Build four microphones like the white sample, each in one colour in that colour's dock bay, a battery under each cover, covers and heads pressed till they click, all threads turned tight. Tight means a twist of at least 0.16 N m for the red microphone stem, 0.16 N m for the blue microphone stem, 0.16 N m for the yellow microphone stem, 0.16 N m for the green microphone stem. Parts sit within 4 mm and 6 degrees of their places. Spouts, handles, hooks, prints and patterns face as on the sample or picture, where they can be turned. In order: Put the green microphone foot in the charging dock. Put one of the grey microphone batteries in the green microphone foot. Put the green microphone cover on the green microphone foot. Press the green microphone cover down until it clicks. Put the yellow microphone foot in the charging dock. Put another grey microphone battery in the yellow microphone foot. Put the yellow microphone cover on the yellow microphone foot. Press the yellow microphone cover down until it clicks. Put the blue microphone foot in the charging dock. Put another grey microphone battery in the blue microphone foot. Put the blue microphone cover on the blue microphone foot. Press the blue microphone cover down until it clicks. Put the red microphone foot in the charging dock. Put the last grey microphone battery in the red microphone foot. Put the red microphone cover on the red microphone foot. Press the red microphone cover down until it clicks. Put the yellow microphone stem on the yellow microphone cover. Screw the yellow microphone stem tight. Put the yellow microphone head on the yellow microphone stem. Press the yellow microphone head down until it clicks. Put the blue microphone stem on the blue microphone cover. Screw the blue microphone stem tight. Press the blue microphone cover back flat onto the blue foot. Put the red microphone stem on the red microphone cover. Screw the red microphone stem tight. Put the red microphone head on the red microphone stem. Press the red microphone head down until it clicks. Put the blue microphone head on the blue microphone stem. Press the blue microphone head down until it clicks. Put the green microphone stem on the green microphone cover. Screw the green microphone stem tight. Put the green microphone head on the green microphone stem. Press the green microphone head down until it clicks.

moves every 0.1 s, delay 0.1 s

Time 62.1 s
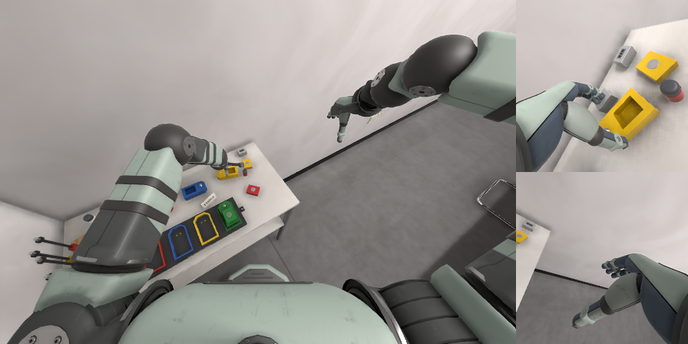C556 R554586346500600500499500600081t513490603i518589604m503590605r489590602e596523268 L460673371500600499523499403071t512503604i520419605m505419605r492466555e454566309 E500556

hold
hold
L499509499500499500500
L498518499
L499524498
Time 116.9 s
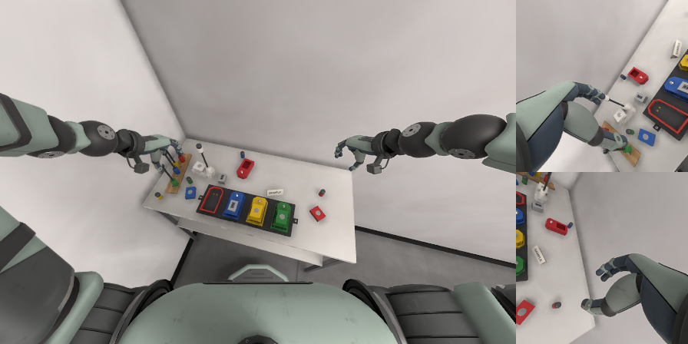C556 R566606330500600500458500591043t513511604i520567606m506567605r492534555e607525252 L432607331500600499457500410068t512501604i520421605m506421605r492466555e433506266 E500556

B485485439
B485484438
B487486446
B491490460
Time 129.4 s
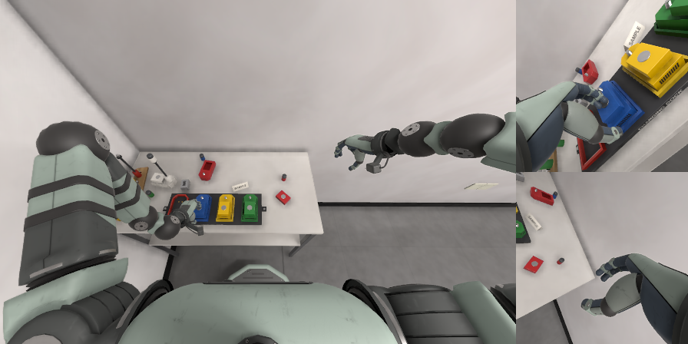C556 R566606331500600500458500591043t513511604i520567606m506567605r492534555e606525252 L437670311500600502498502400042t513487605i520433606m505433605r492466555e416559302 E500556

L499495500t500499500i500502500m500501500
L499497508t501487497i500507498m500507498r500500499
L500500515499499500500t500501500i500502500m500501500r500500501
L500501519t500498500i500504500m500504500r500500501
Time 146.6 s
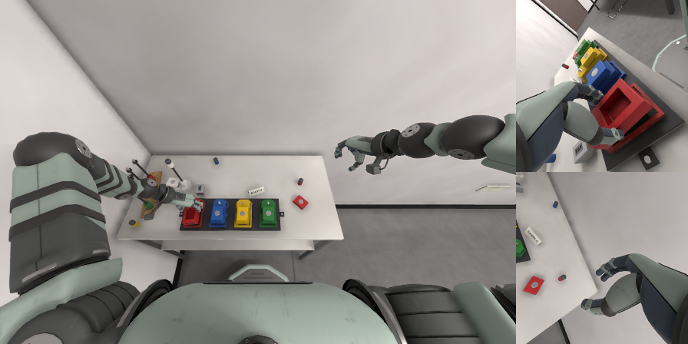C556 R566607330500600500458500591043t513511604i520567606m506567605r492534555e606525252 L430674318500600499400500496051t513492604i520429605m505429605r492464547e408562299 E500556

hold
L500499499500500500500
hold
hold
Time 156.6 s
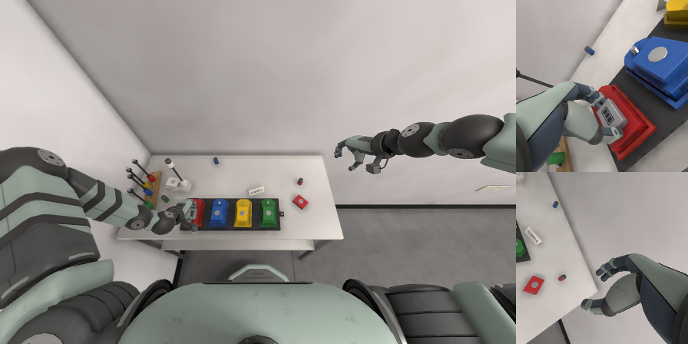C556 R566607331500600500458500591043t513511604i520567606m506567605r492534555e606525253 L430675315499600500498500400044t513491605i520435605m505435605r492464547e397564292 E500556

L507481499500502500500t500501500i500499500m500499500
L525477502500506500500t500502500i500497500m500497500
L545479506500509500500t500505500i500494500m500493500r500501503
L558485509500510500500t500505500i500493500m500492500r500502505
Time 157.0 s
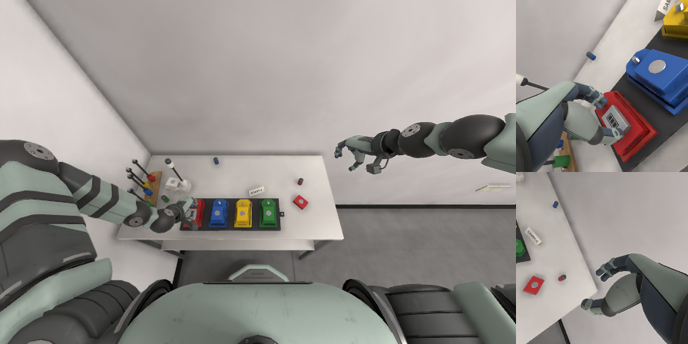C556 R566606330500600500458500591043t513511604i520567606m506567605r492534555e607525253 L435669315499600499494499400046t513492605i520433605m505433605r492464547e399558292 E500556

L563491509500511500500r500502506
L564495508500512500500r500501505
L564496508500511500500r500500504
L563496508500511499500
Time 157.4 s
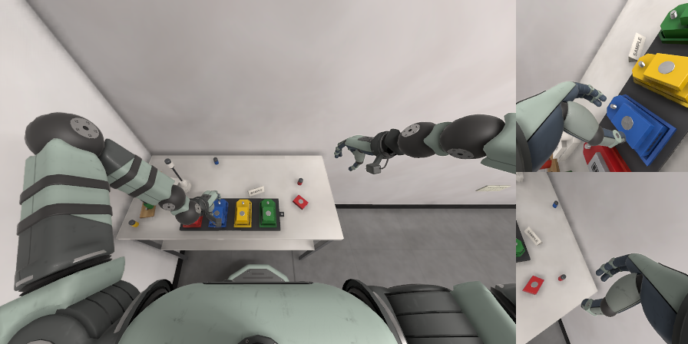C556 R566607330500600500458500591043t513511604i520567606m506567605r492534555e606525252 L459665318498600500477499403058t513496605i520426605m505426605r492466553e420554303 E500556

L563497508500511499500t500499500e548503510
L562497508500511500500e544504506
L563497509500511500500
L563497509500511499500
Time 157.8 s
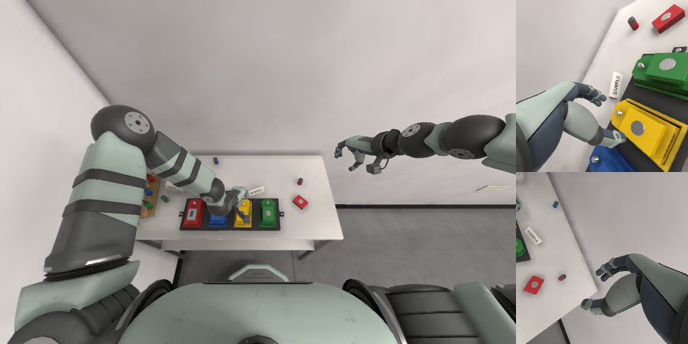C556 R566607330500600500458500591043t513511604i520567606m506567605r492534555e606525253 L485663322499600500462499407058t513496605i520426605m505425605r492466555e441555308 E500556

L563497508500512499500
L562496508500512499500
L563496508501511499500
L563498508501511499500e533518496
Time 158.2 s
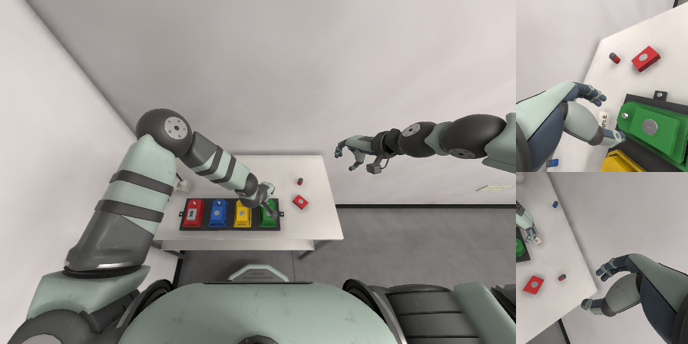C556 R566606330500600500458500591043t513511604i520567606m506567605r492534555e606525252 L511662326499600500447499415058t513496605i520426605m505425605r492466555e458557307 E500556

L562502508500511500500e524531498
L559511509500511499500e519547500
L553520508500511499500e518555495
L536526505500509499500e514552493
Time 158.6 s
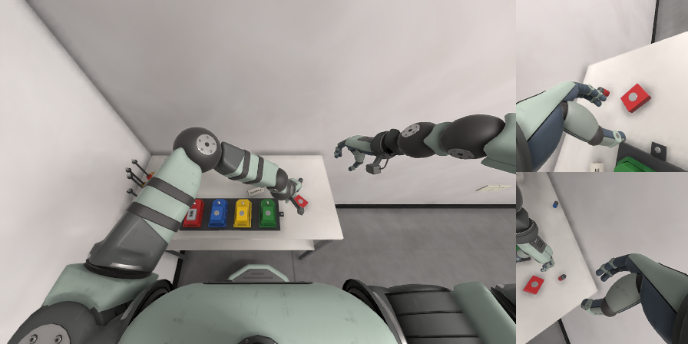C556 R566607330499600500458500591043t513511604i520567606m506567605r492534555e605525253 L537664329499600500435499424058t513496605i520426605m505425605r492466555e469569306 E500556

L519528503500507500500e508544492
L506519501501504500500e502528495
Le500511498
L499500499501500499500
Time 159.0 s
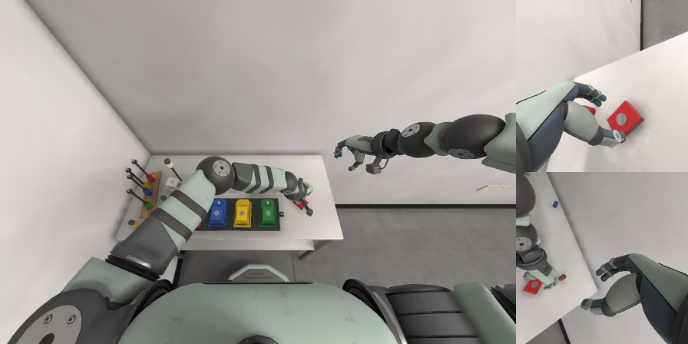C556 R565606330499600500458500591043t513511604i520567606m506567605r492534555e605525252 L548674331499600499427499432058t513496605i520426605m505425605r492466555e473586303 E500556

L499499499
hold
hold
hold
L498499499
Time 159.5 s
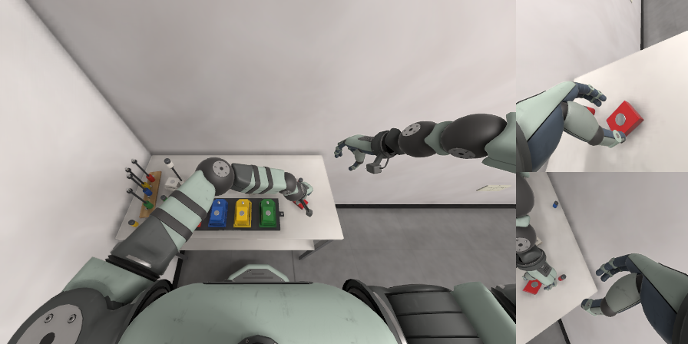C556 R566606330499600500458500591043t513511604i520567606m506567605r492534555e605525252 L549674331500600500427500432058t513496605i520426605m505425605r492466555e473586303 E500556

L497499500
hold
hold
hold
L500508498
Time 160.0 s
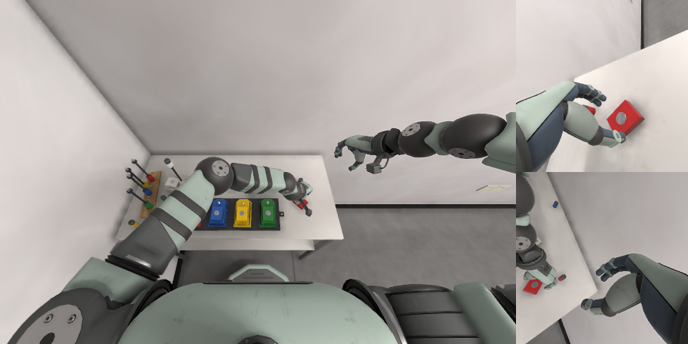C556 R566606330499600500458500591043t513511604i520567606m506567605r492534555e605525252 L548674331500600500427500432058t513496605i520426605m505425605r492466555e472586304 E500556

L500518498
L499523498e504524492
L499521499e503523492
L498513499500499500500e503515494
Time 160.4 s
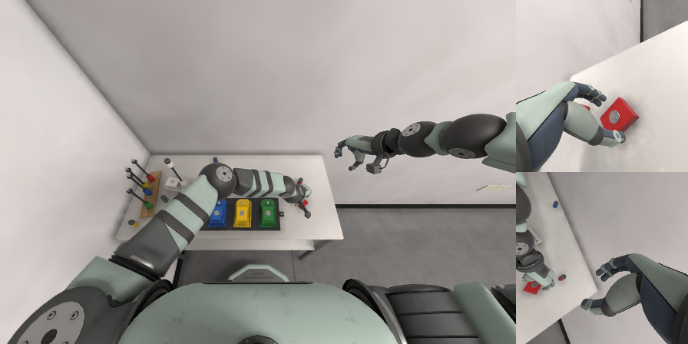C556 R566606330499600500458500591043t513511604i520567606m506567605r492534555e605525252 L548680331500600500427500432058t513496605i520426605m505425605r492466555e473591302 E500556

L499505499
hold
hold
Lt500499500i500502500m500502500
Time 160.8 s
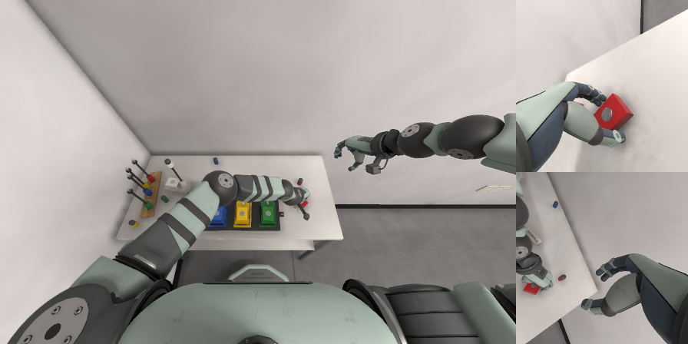C556 R566607330499600500458500591043t513511604i520567606m506567605r492534555e605525253 L548684331500600500428500431058t513496605i520426605m505425605r492466555e474595300 E500556

Lt500495500i500505500m500505500
Li500505500
Lt500495500i500505500m500505500
Lt500496500i500505500m500505500
Lt500496500i500505500m500505500
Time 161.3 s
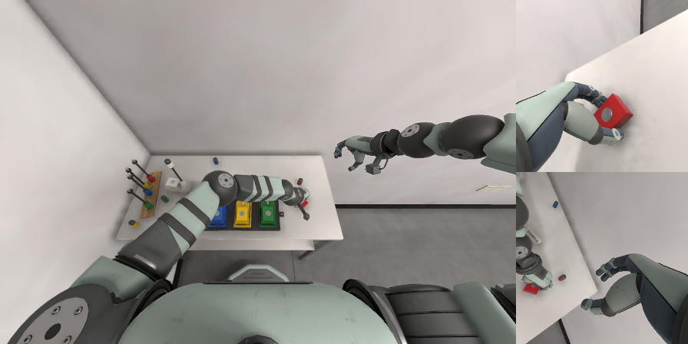C556 R565607330499600500458500591043t513511604i520567606m506567605r492534555e605525253 L548684331500600500428500431049t513492605i520431605m505430605r492466555e474595300 E500556

Lt500496500i500505500m500505500
Lt500496500i500505500m500505500
Lt500499500i500501500m500501500
Lt500490499i500504500m500504499r500500499
Lt501479496i499508498m500508497r500500497
Lt502473494i499512498m499512496
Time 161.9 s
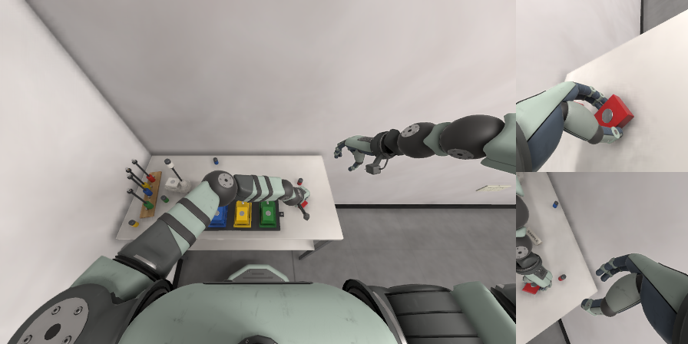C556 R566607330499600500458500591043t513511604i520567606m506567605r492534555e605525253 L548684331500600500428500431041t513489605i520436606m505435606r492466555e474595300 E500556

L499497499
L499487499501501500500t502473493i499514497m499514496r500500498
L497475499501503500500r500500498
L488461498500506500500r500500498
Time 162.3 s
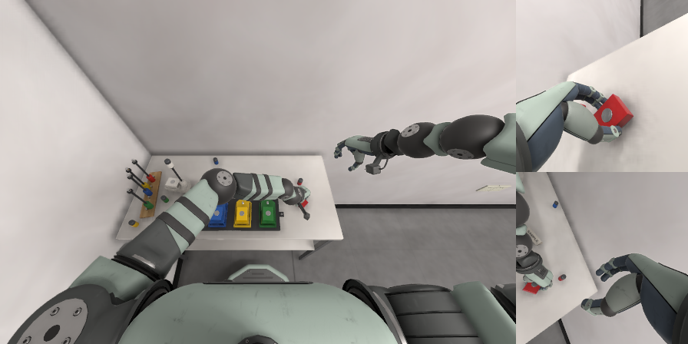C556 R565607330499600500458500591043t513511604i520567606m506567605r492534555e605525253 L548681331500600500427500432039t513487604i520436605m505436605r492466552e473594301 E500556

L476453496500508500500r500500498
L460457494500510500500e454463518
L446468491500511500500r500499498e442468514
L437482489499511500500e437477508
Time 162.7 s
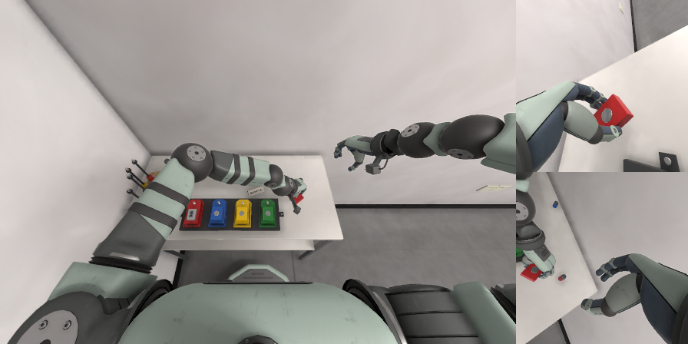C556 R565607330499600500458500591043t513511604i520567606m506567605r492534555e605525253 L536664330500600501419500441038t513487604i520436605m505436605r492466550e460579308 E500556

L434492489499511500500e437483500
L433499489500511500500r500499498e438491496
L434501489500511500500e440491490
L434501488500511500500e442493485
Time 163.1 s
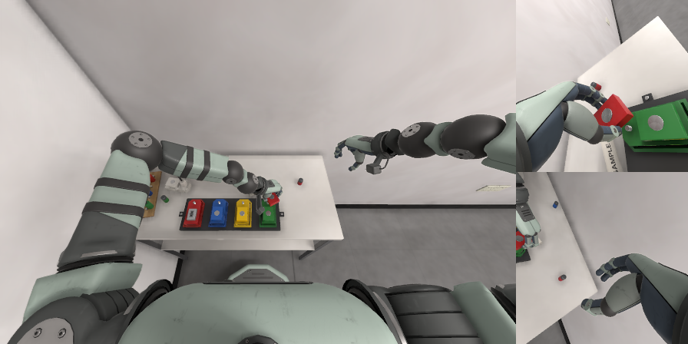C556 R566607330499600500458500591043t513511604i520567606m506567605r492534555e606525252 L510661325500600501411500455038t513487604i520436605m505436605r492464548e434571309 E500556

L434501489500511500500e444493480
L433502489499511501500e447494476
L434501489499511501500
L434501489500512500500
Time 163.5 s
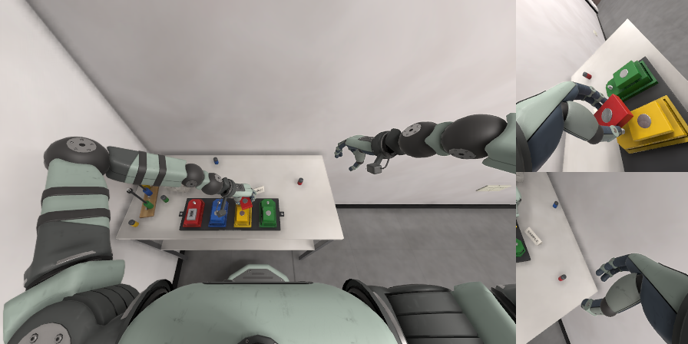C556 R566606330499600500458500591043t513511604i520567606m506567605r492534555e606525252 L483661321500600500405500469038t513487604i520436605m505436605r492464547e411568302 E500556

L434501489500512500500
L434501489500511500500
L434502489500511501500e469496468
L435504489500511501500
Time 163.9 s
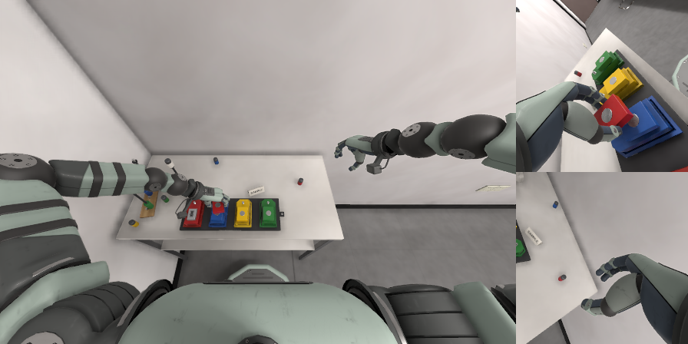C556 R566606330499600500458500591043t513511604i520567606m506567605r492534555e606525252 L457662317501600501401501485038t513487604i520436605m505436605r492464547e394564288 E500556

L438507490500511500500
L449511492500509500500
L464514494499507501500
L482510496499504501500
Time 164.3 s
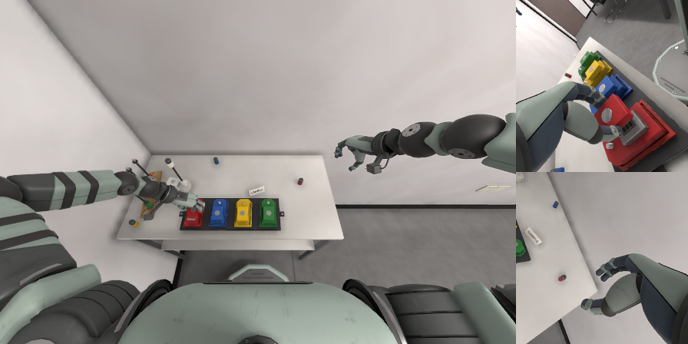C556 R566606331500600500458500591043t513511604i520567606m506567605r492534555e607525253 L434666315501600501400501499038t513487604i520436605m505436605r492464547e385564278 E500556

L494504498
hold
L501499499
hold
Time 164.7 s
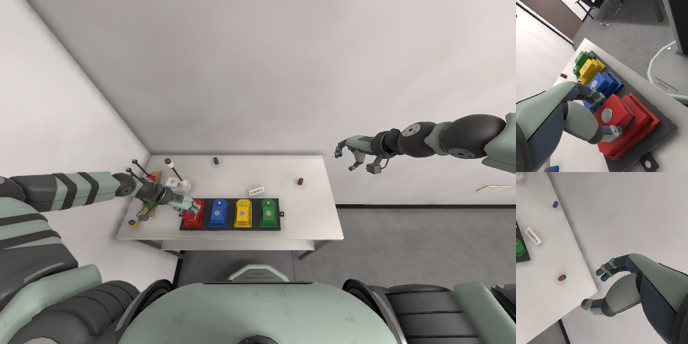C556 R566606330500600500458500591043t513511604i520567606m506567605r492534555e606525252 L430668314500600500400500501038t513487604i520436605m505436605r492464547e385565278 E500556

hold
L501499500
L502499500
hold
hold
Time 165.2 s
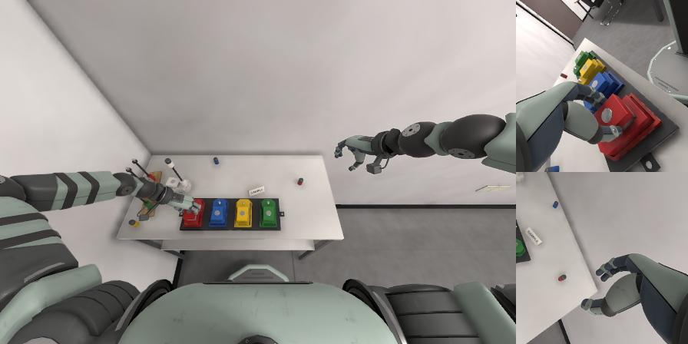C556 R566606330500600500458500591043t513511604i520567606m506567605r492534555e606525253 L431668314500600500400500501038t513487604i520436605m505436605r492464547e385565279 E500556

hold
L499502499499499498500
L499506499498499497500
L499507498499499498500
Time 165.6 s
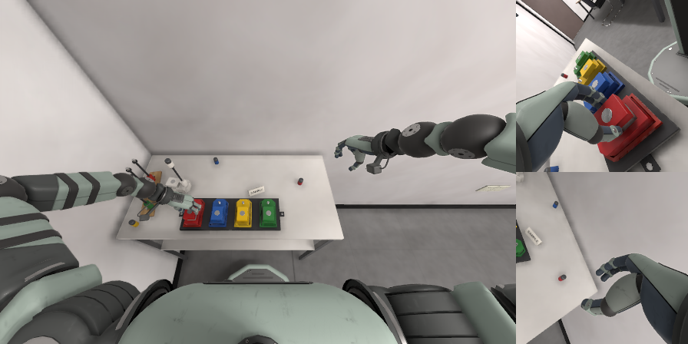C556 R566606330500600500458500591043t513511604i520567606m506567605r492534555e606525253 L431668314502600499400502501038t513487604i520436605m505436605r492464547e385565279 E500556

L500507499500499499500
L500507499
L500507499
L500506499
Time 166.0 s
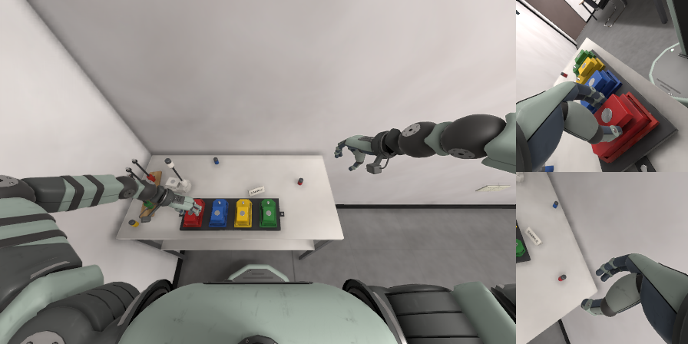C556 R566606330500600500458500591043t513511604i520567606m506567605r492534555e606525253 L431672314503600498400503500038t513487604i520436605m505436605r492464547e386568280 E500556

L500505499
L500503499
hold
hold
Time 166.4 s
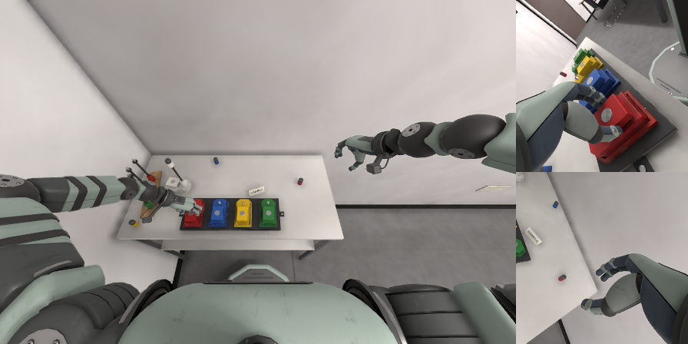C556 R566606331500600500458500591043t513511604i520567606m506567605r492534555e606525253 L431673314503600499400503500038t513487604i520436605m505436605r492464547e386569281 E500556

hold
Lt500486498i499507499m500507499
Lt499500500i500501500m500501500
Lt500501500i500499500m500499500
hold
Lt501500500i500499500m500499500
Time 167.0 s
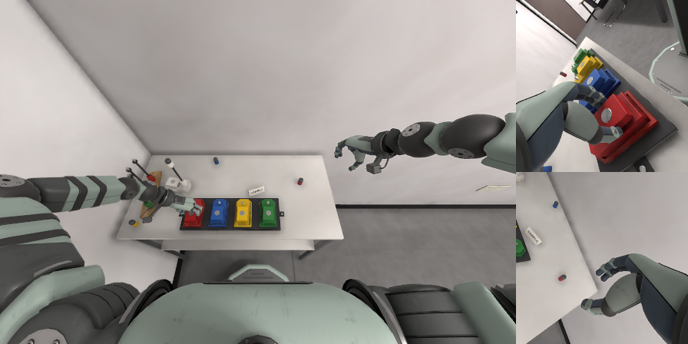C556 R566606331500600500458500591043t513511604i520567606m506567605r492534555e606525253 L431673314503600499400503500041t513489604i520435605m505435605r492464547e386569281 E500556

Lt500501500i500499500m500499500
Lt500505500i500495500m500495500
Lt500506500i500493500m500493500r500501504
Lt500503500i500495500m500495500
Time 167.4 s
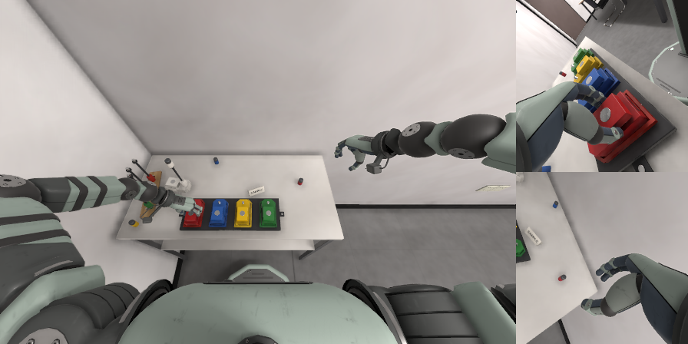C556 R566606330500600500458500591043t513511604i520567606m506567605r492534555e606525252 L431674314503600498400503500045t513491604i520433605m505433605r492464547e386569281 E500556

Li500498500m500498500r500501504
L500497499501500501500t500499500r500501505
L500492499502500502500
L500488498502500502500t500499500r500501504
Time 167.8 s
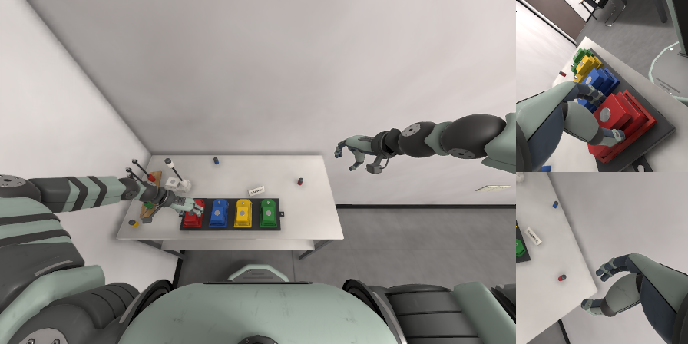C556 R566606330500600500458500591043t513511604i520567606m506567605r492534555e606525252 L431674314503600499400503499053t513494604i520428605m505428605r492466552e386569280 E500556

L499485499
L494487499
L486491499e495497492
L482497499e496501494
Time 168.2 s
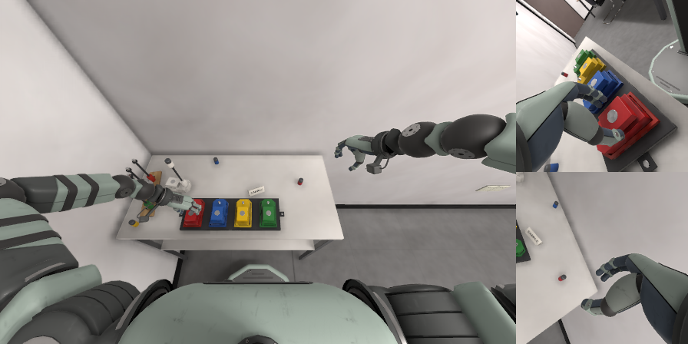C556 R566606330500600500458500591043t513511604i520567606m506567605r492534555e606525253 L430668314501600501400501500052t513493604i520428605m505428605r492467555e385565278 E500556

L482502499e497503496
L487507498
L494509499
L499510499
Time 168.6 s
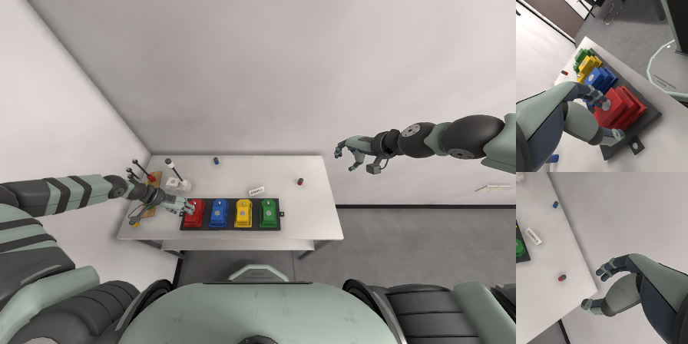C556 R566607330500600500458500591043t513511604i520567606m506567605r492534555e607525253 L423669314501600500400501499052t513493604i520428605m505428605r492467555e383566276 E500556

L500511499
L499514499
L498516499
L497518499
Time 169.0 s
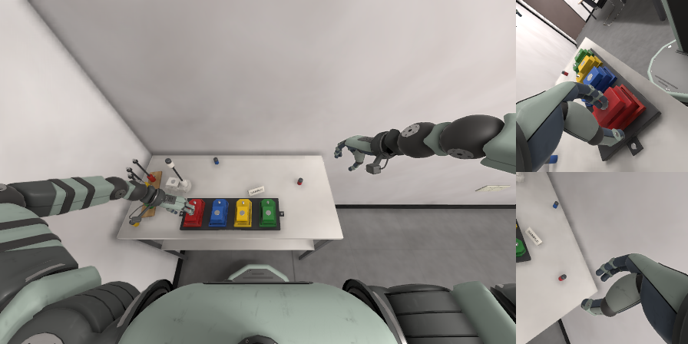C556 R566607331499600500458500591043t513511604i520567606m506567605r492534555e606525254 L423671315503600501400503500050t513493604i520431605m505431604r492467555e383568278 E500556

Lm500496502
Li500496502m500495502
hold
Li499495502m500494503
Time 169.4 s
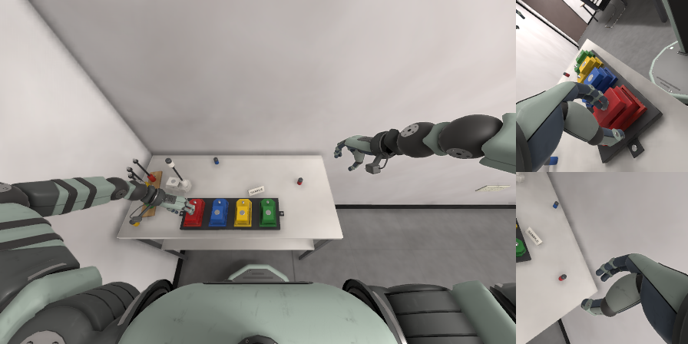C556 R566607331499600500458500591043t513511604i520567606m506567605r492534555e606525255 L423671316506600501400506500049t513493604i520432604m505432604r492467555e383569279 E500556

L496515498t500496500i499504501m500501502
L497511498500499506500t500495500i499505501m500504501
L497508498t500495500
L496503499t500495500i500505500m500504500
